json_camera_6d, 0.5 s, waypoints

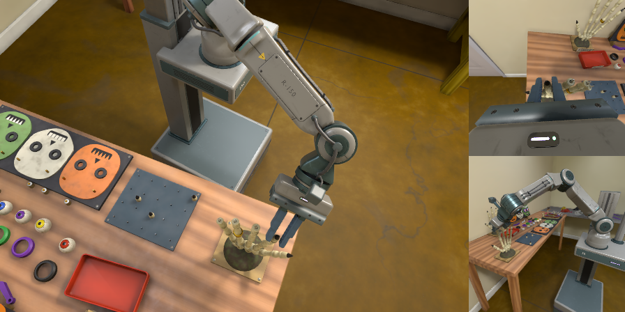R 86 164 653, -43 85 30, -90 -44 -3, 19. Base. Camera 871, 3 -48 -88
{"arm": {"position": [0.086, 0.164, 0.653], "rotation": [-0.103, 0.286, -0.953, -0.898, -0.439, -0.034], "gripper": 0.019}, "base": [0.000, 0.000, 0.000]}

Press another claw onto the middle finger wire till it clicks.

{"arm": {"position": [0.091, 0.144, 0.663], "rotation": [-0.106, 0.292, -0.951, -0.899, -0.438, -0.034], "gripper": 0.019}, "base": [0.000, 0.000, 0.000]}
